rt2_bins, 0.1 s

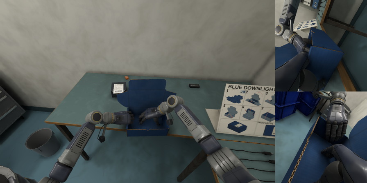R 528 -22 14, 2 2 -100, 3 100 2, 96, tips 14 -11 123, 21 104 125, 4 103 124, -12 105 122, -28 102 103. L 525 114 26, 56 -15 -81, -1 98 -19, 7, tips 12 -34 123, 21 -57 124, 4 -55 124, -12 -56 121, -27 -59 109. Base. Camera 112 10 646, 75 8 -66, 11 -99 0

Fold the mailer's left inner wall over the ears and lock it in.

0 128 128 128 128 128 128 1 128 128 128 128 128 128 128 128 128 128 128 128 128 128 128 128 128 126 127 128 127 255 128 128 128 128 127 128 128 127 129 128 128 128 127 128 128 128 128 128
